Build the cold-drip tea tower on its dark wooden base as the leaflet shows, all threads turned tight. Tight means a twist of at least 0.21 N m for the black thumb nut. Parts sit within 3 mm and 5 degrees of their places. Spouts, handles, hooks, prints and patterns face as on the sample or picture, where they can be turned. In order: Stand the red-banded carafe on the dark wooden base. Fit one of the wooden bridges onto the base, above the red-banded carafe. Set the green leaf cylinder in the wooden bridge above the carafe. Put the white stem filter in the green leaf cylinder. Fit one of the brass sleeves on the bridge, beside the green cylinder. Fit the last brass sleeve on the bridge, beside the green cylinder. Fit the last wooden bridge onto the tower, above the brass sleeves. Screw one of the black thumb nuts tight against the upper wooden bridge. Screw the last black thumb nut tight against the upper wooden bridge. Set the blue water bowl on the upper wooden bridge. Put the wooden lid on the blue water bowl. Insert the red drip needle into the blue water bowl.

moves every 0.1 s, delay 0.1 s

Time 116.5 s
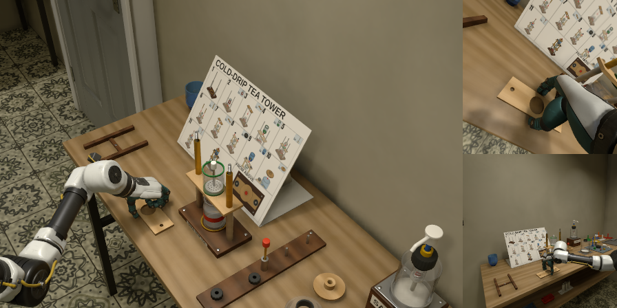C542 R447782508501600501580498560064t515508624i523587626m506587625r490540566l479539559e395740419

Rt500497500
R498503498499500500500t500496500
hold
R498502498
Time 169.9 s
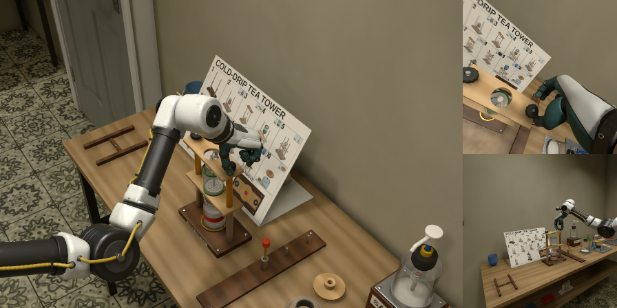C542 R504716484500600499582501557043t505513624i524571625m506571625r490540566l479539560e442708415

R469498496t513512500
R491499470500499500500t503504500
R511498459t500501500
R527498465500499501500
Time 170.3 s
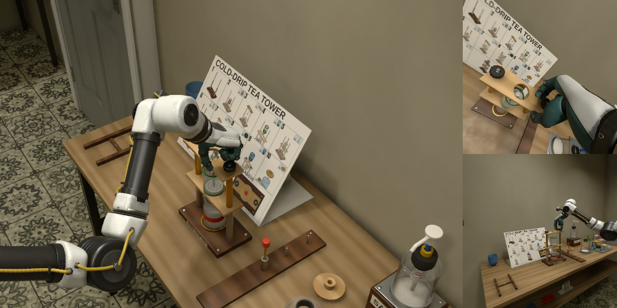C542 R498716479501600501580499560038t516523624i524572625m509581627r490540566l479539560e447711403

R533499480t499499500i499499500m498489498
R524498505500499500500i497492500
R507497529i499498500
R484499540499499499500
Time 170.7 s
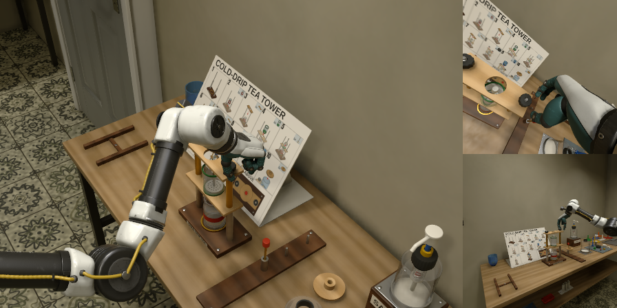C542 R508716480500600500580500560036t511520624i523571626m507571625r490540566l479539560e447707407

R469499534499499499500m500501500
R463499516501498500500t510505500
R470498494t513512500
R492499470500499500500t503504500
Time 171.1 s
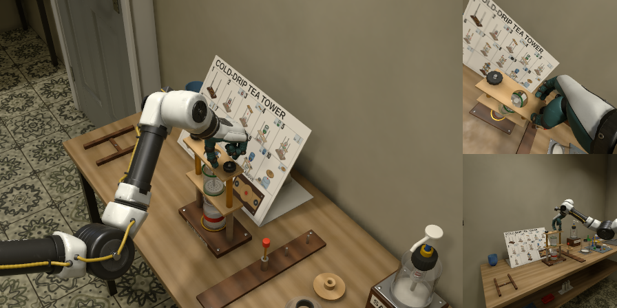C542 R496717484501600500578499562033t516523624i523571625m507572625r490540566l479539560e442712412

R512498459t500501500
R528497467500499500500t498499500
R534499481499499501500i500499500m498488498
R524499506i498492499m499494499
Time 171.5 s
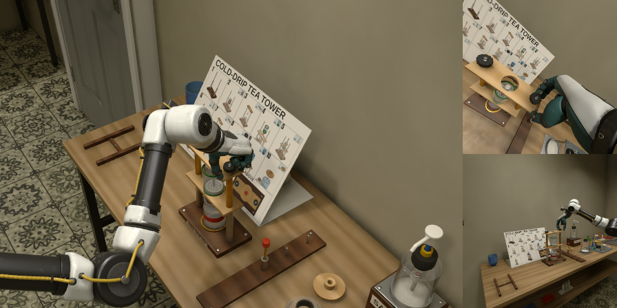C542 R506717474500600500577500564035t515523624i524573626m507572625r490540566l479539560e451706397

R507497529500499500500m500499500
R482498539
R467498533500499499500i500501500m500501500
R462499514501498499500t511505501
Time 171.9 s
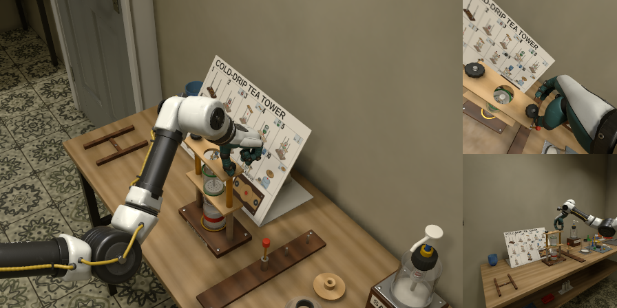C542 R503716485500600500576500565043t505513624i523571625m507571625r490540566l479539560e443708413

R471498493t513512500
R493499470500499500500t504504500
R514499460t500501500
R530498468500499501500t498499500
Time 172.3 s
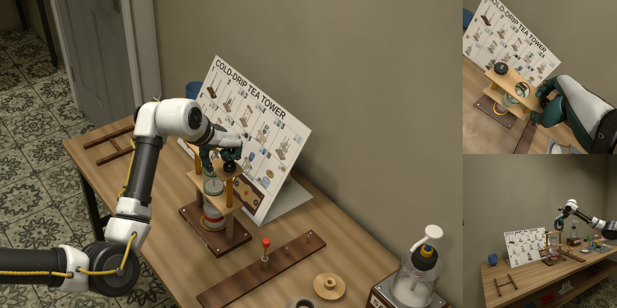C542 R498716479501600501574499567038t517524624i524572625m508581627r490540566l479539560e449709399

R535499483i500499500m498489498
R523498508499499500500i499492499
R505498530m500499500
R481498538i500499500
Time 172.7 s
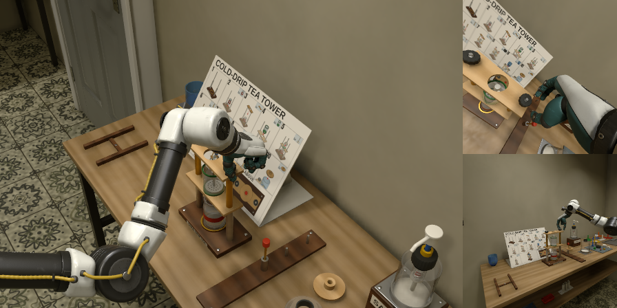C542 R508717479500600500574500568033t515523624i524571625m506571625r490540566l479539560e448706406

R466498531500499499500
R462498512501498500500t511505500
R471498491t514512500
R494499470500499500500t504504500
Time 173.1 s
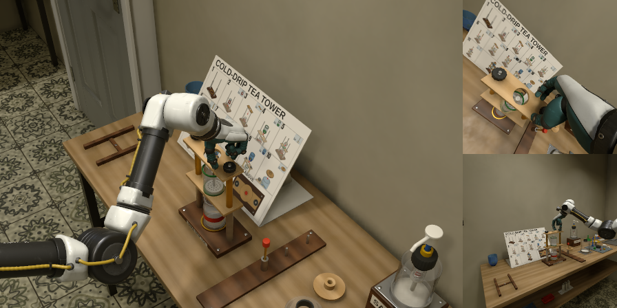C542 R496716485501600500572500569034t515522624i524571625m506571625r490540566l479539560e444711409

R515499461t500501500
R531498469500499500500t498499500
R535499482499499501500m498489498
R523499492i498492499
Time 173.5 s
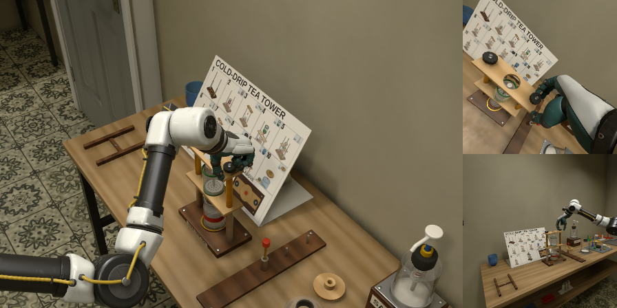C542 R508717474500600500571500571034t515523624i524572625m507571625r490540566l479539560e452705395

R507497499m500499500
R499498501i500499500
Ri500501500m500501500
R499498502i500501500
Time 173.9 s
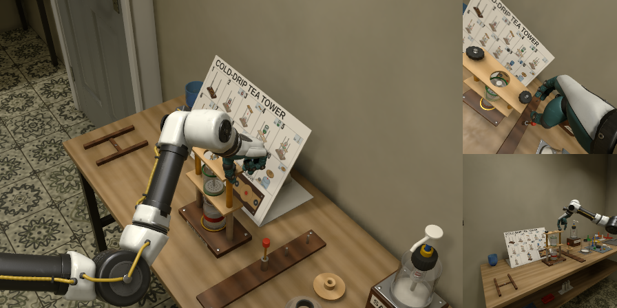C542 R508717474500600500571500571033t515523624i524570625m507571625r490540566l479539560e452704396

R499498515
R496498529500499499500
R479499535
R465498528500499499500
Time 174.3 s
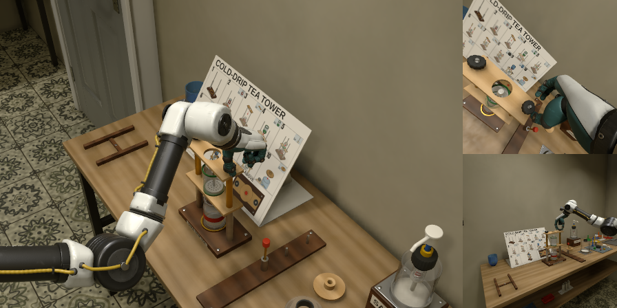C542 R507717482501600499570500571039t505518624i524571625m507571625r490540566l479539560e446707410

R461498511501498500500t511505501
R472498490t513512500
R495499469500499500500t503504500
R517499462t500501500
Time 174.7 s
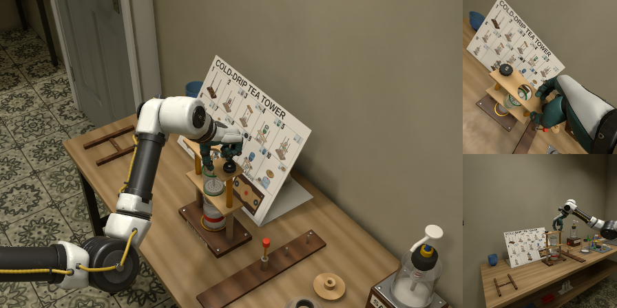C542 R496717482501600500568499573034t517523624i524571625m507572625r490540566l479539560e447710402

R532498471500499501500t498499500
R537499486499499501500m498489498
R524498509i498492499
R502498530500499500500m500499500
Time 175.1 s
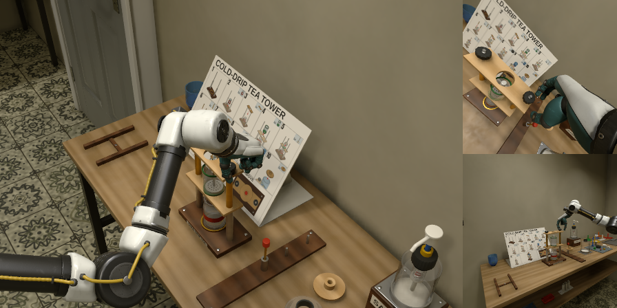C542 R509717476500600500567500574034t515523624i524572625m507571625r490540566l479539560e451705400

R477498536i500499500
R463498528500499499500
R461498509501498500500t511505500
R471498489t515512500
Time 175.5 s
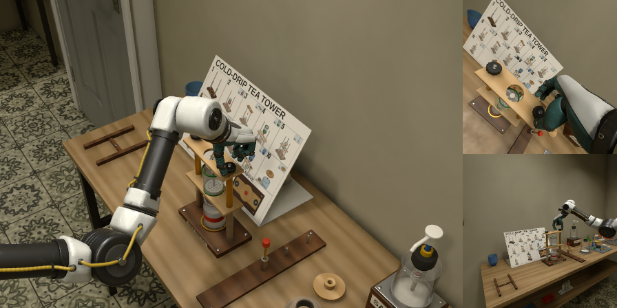C542 R498717486500600500565500576037t512519624i524571625m507571625r490540566l479539560e444709410

R497498469500499500500t504504500
R516499464500499500500t500501500
R521498484
R516498504t498499500m497490498
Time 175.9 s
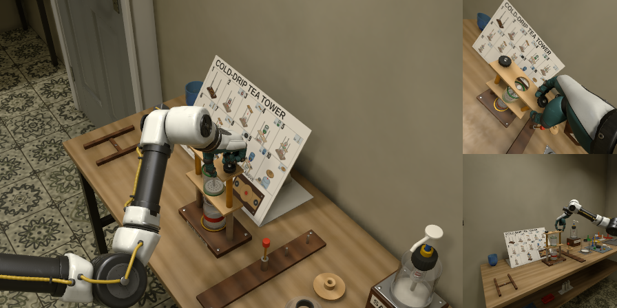C542 R500717478500600501563499577038t516523624i526573626m508579627r490540566l479539560e451706395

R507498510m498489498
R500498506m499497499
Rm499500500
Rm500502500
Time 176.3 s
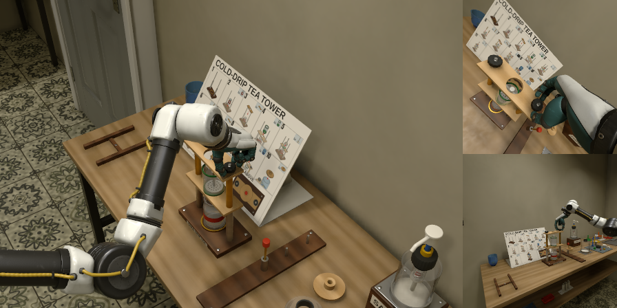C542 R502717480500600500565500576033t515522624i524571625m506570625r490540566l479539560e449707402

hold
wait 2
R498498500
hold
hold
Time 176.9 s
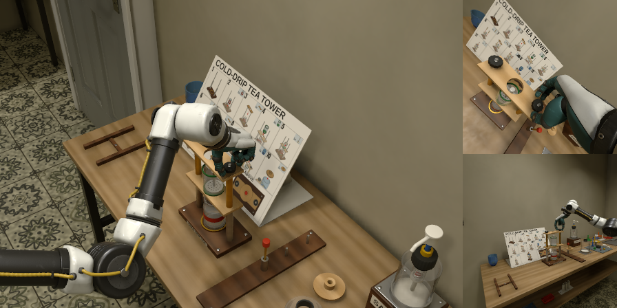C542 R502717481500600500565500576034t515522624i524571625m506571625r490540566l479539560e449707403

hold
Rt500511500i500488500m500489500
hold
Rt500506500i500495500m500495500
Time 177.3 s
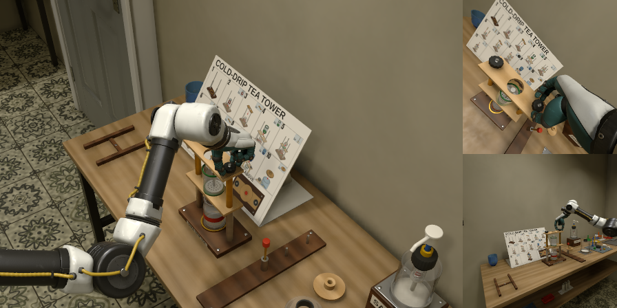C542 R502717481500600500565500576024t515526625i524563626m506565626r490540566l479539560e449707403

R499498499500501500500t501506498i499503499m500501498l500501499
Rt502517494i498498497m500496496r500500497l501501498
Rt503527490i498491496m499490495l501500497
Rt502525491r500500497l501500497
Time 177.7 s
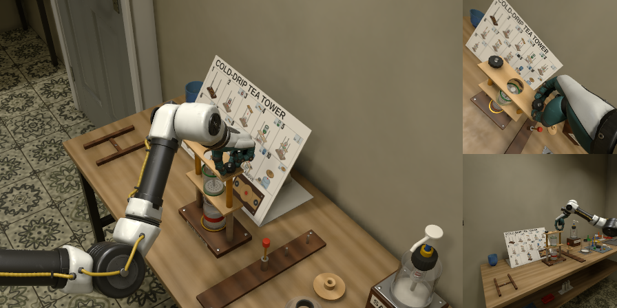C542 R502717480500600500565500576022t515528624i523564624m506566624r490540563l479539557e449708403

R500497500501502500500t502526491i499488497m499488496r500500497
R500497500500508500500m500488496r500500497l501500498
R500497500500514499500l500500498
R500497500500517499500r500500497l500500498
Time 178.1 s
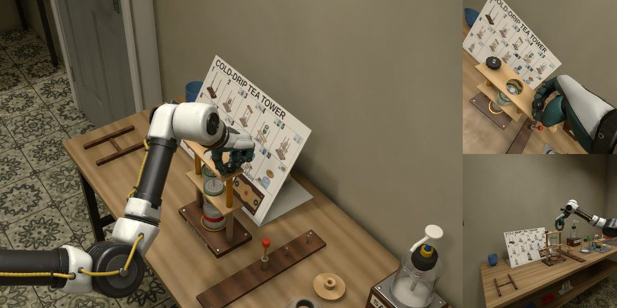C542 R502717481500600500572500569021t513528624i524563625m506565624r490540561l479539555e447709405

R500497500500518499500
R500497499500518500500t506527490i498491497r500501497l500501498
R500497499500519500500
R500497498500519500500
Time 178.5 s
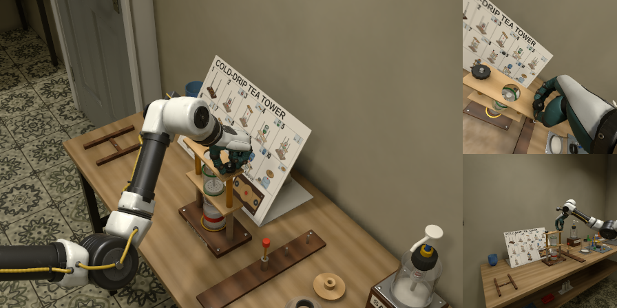C542 R502717481500600500587500549021t510528624i524562624m506566625r491541558l479540553e443711411

R500497498500518499500t510527491m499487495r499501499l500501499
R500497498500514499500
R500497498499510499500t512527490r499501499l500501499
R500497498499507500500
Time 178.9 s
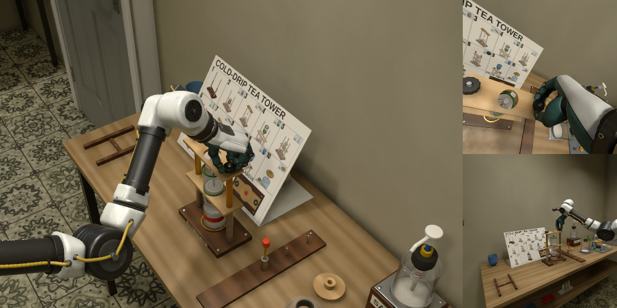C542 R502717481500600500595500532021t509528624i524562624m506566625r490542557l478541552e440711416

R500497498500507500500
R500497497500507500500t513527490r500502499
R500497497500507500500
R500497498500508500500
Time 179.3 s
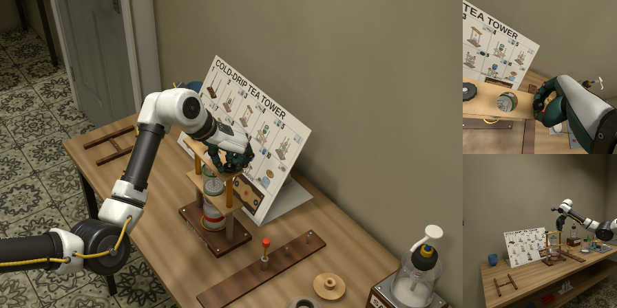C542 R502717481500600500597500525021t511528624i524562624m506566625r490543556l478542551e439711418

R500497498500508499500
R500498497499507499500
R500498496499507500500
R500497496500507500500
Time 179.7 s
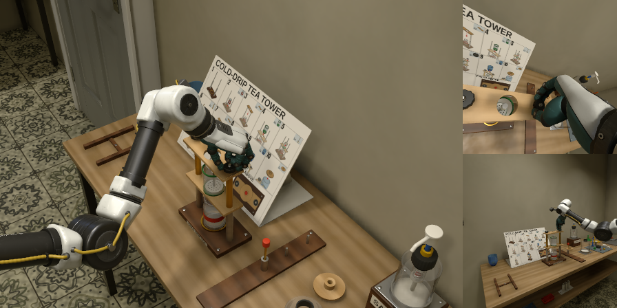C542 R502717481500600500599500517020t516529624i524561624m506567625r490543556l478542551e437711421

R500497496500508500500m499485493
R500498496500512500500
R500498496499516500500t506525491
R500497496499514499500
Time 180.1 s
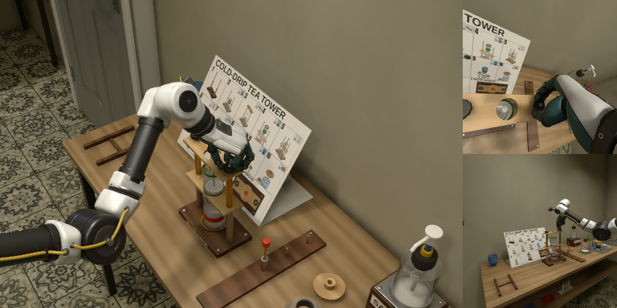C542 R502717482500600500600500500020t515529624i524561624m506567625r490543556l478542551e435709425

R500497495499511499500
R499498498500498500500
hold
hold
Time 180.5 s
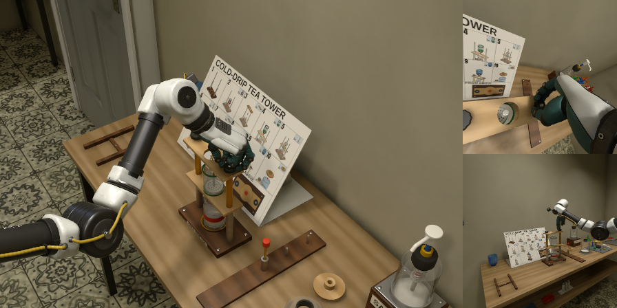C542 R502717482500600500600500501016t521532623i523560624m506566624r490543556l478542551e435709426

Rt499523492i499492498m500482494
R498497497
Rt498515495i499495498m500488496
Rt500503498i499499499m499497498
R498497497t500498500i500502500m499501499
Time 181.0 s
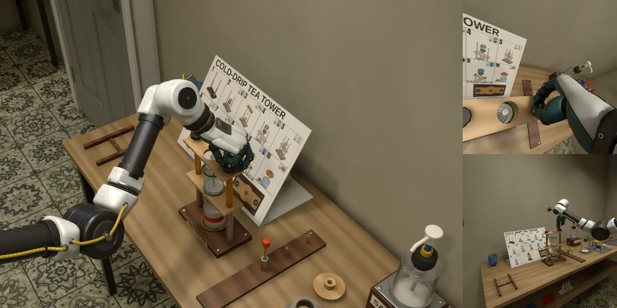C542 R502717482500600500600500501017t521532624i523560624m506567625r490543556l478542551e435709426

R498496497t500497500i500504500m499504499
R498495497t500493500i500508500m500506500r500499501l500500501
R498494497t497478500i501522500m500519500r500498504
R499491499t496467500i502538499m501530500r500499503l501498505
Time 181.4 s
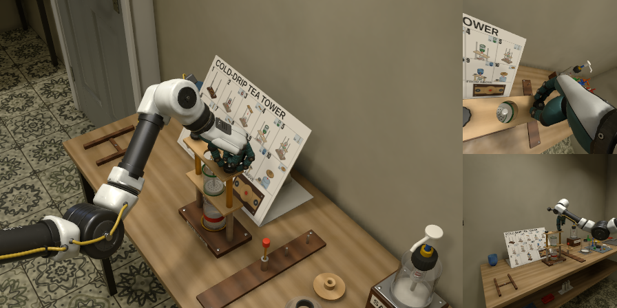C542 R502716481500600500600500500027t521527624i524566624m505572625r490543556l478542551e435709426

R499484500t496469501i500532501m501527501r500498506l500499503
R498475501t497481500i499518500m500516500r500500504l501498506
R495468502500499500500t498492500m500505500r500499503
R490466506500497500500r500500502l501499504
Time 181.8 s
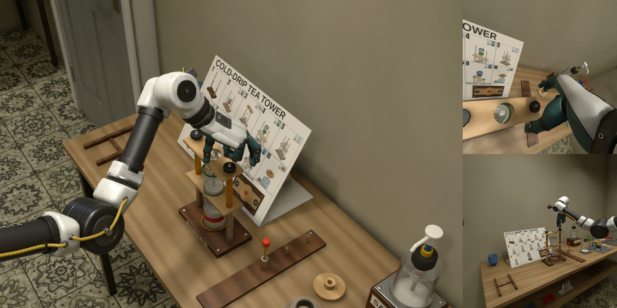C542 R502709481500600500600500500093t516494625i524601625m506601626r490541562l478539557e435704430

R481472514500494500500r500500502
R472481523500491500500r500500502
R464491529500488500500r500500502
R460496532500487500500
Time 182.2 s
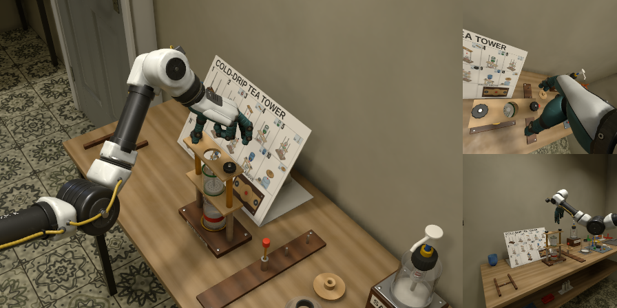C542 R494700489500600500599500510094t515492624i524601625m506601625r490541565l479539559e429701437

R459499532500486500500r500499501
R462499530500487500500
R470499522500490500500
R480498514501494500500
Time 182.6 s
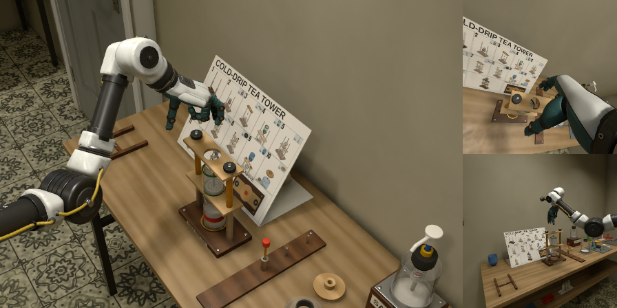C542 R477700502500600499595500530094t515492624i524601625m506601625r490540566l479539560e419702444

R490498506501497500500
hold
hold
hold
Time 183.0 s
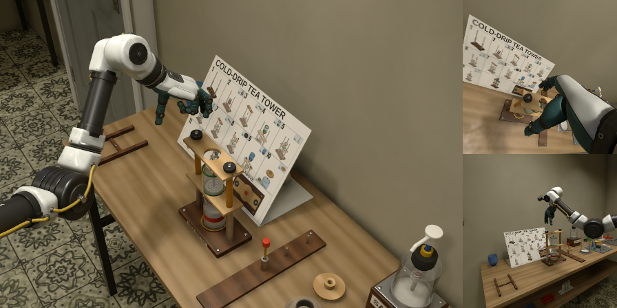C542 R475700504500600500595500532094t515492624i524601625m506601625r490540566l479539560e418702444

hold
hold
R499498498
hold
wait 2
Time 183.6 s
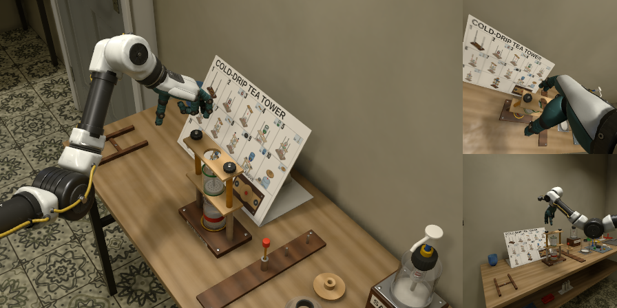C542 R475700504500600500595500532094t515492624i524601625m506601625r490540566l479539560e418702444

B501500501
R498498499 B504498503
B510495506
B517492510
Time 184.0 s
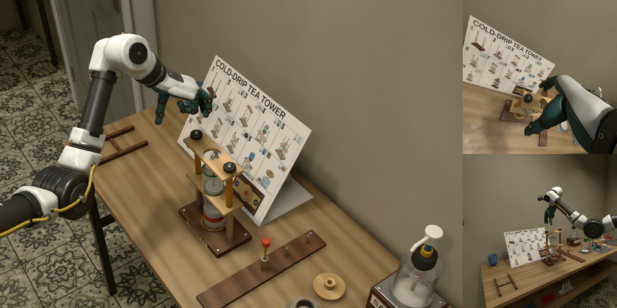C542 R474700506500600500594500533094t515492624i524601625m506601625r490540566l479539560e419702446

B524489514
B530486517
B536483520
B540481523
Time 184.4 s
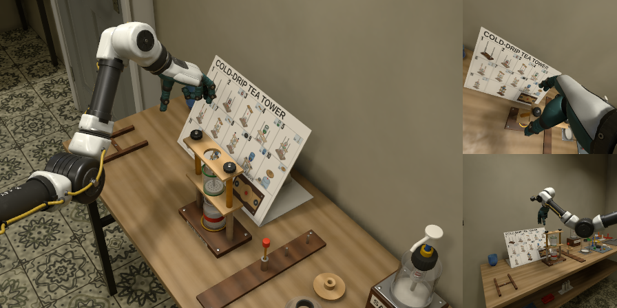C542 R477700523500600500593500537094t515492624i524601625m506601625r490540566l479539560e424702460

B543480525
B546479527
B549478529
B551477530
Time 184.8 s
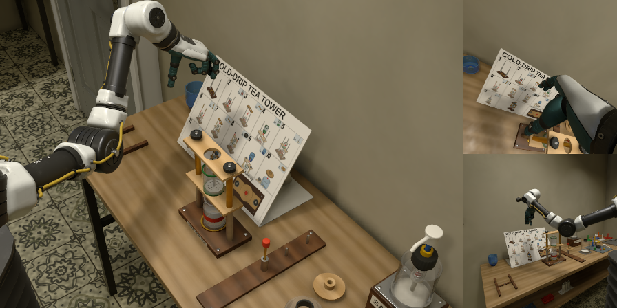C542 R478700554500600500589500545094t515492624i524601625m506601625r490540566l479539560e429702484

B550478529
B549478528
B548478528
B545479526
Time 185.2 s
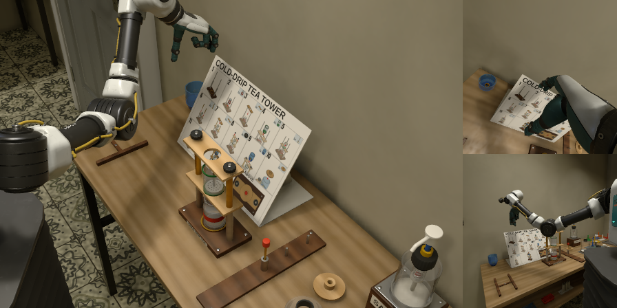C542 R477700580500600500586500552094t515492624i524601625m506601625r490540566l479539560e434702510

B541481524
B538483522
B532486519
B527488516
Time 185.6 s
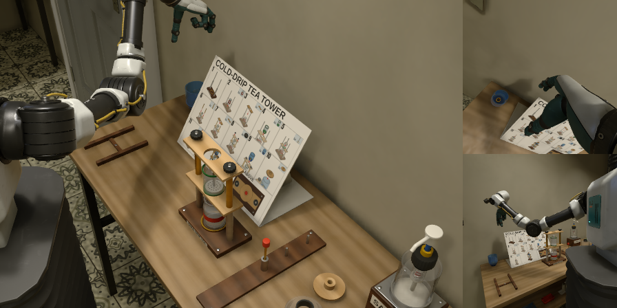C542 R474700603500600500582500557094t515492624i524601625m506601625r490540566l479539560e436702530

B519491512
B513494508
B507497503
hold
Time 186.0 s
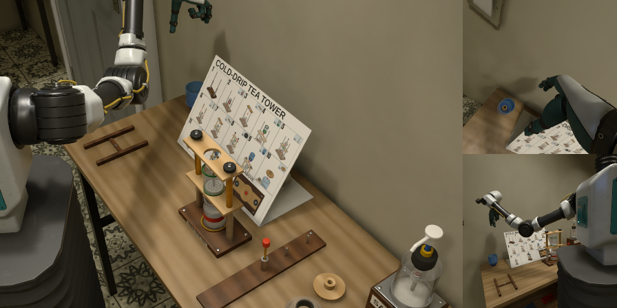C542 R472700612500600500581500559094t515492624i524601625m506601625r490540566l479539560e436703538

hold
hold
hold
hold
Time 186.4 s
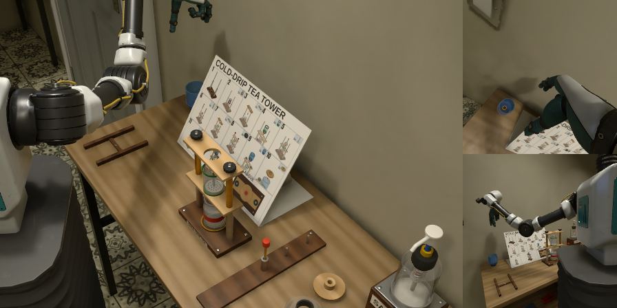C542 R472700611500600500581500559094t515492624i524601625m506601625r490540566l479539560e436702538

hold
hold
hold
hold
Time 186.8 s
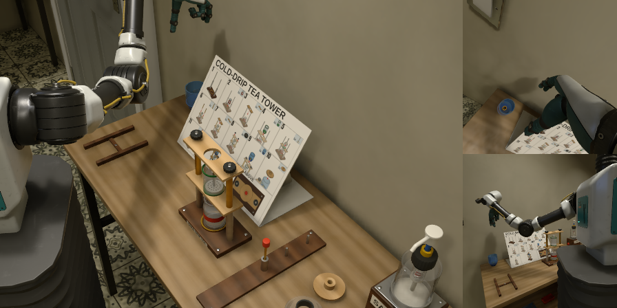C542 R473700612500600500581500559094t515492624i524601625m506601625r490540566l479539560e436702538

hold
R500510502500498500500
R501524506500496500500
R502539509500494500500
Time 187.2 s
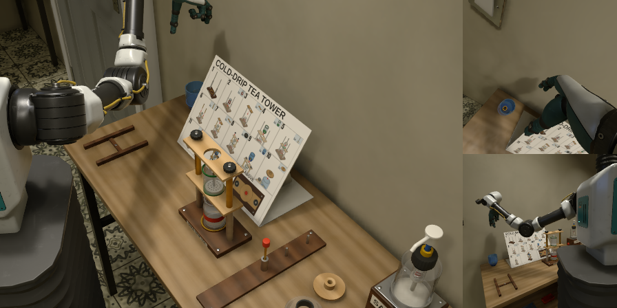C542 R473705613500600500579500561094t515492624i524601625m506601625r490540566l479539560e437704536

R502547512500492500500
R501552512500491499500
R501553512500491499500
R501553510501491500500
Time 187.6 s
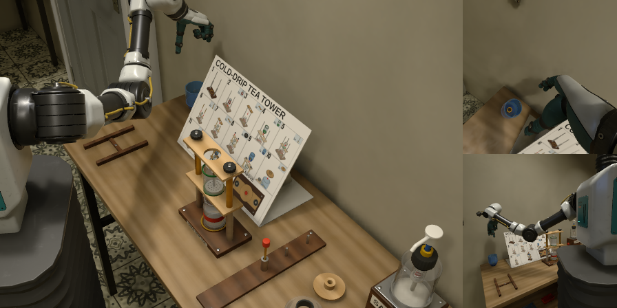C542 R474726618500600499571500570094t515492624i524601625m506601625r490540566l479539560e438713532

R501553509501492500500
R501553506501494500500
R500551503501496500500
R499540500
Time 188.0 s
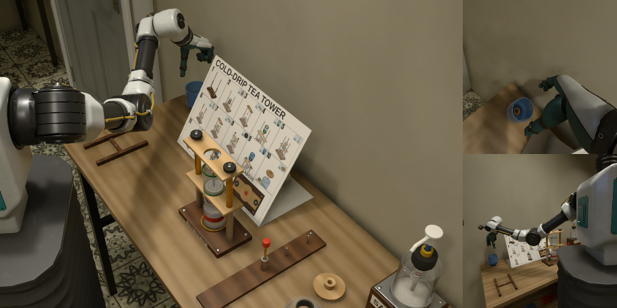C542 R475748622500600500565500576094t515492624i524601625m506601625r490540566l479539560e439719527

R499527499
R499512499
hold
hold
